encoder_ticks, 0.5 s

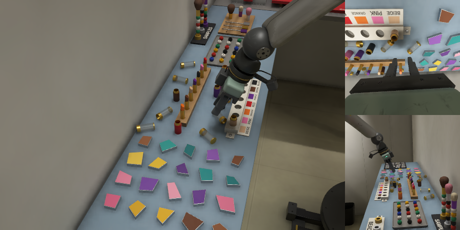R joints -36 42 -14 92 1 26 21, 638 257 88, 40 3 -92, -8 100 0, 29. Torso joints 495. Base. Camera 500 1000 689, 26 -72 -64, -95 -32 -3
1643,2521,1893,3092,2058,2340,2292,29,495,0,0,2048

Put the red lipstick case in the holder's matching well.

1741,2692,1987,2769,2058,2463,2158,34,495,0,0,2048
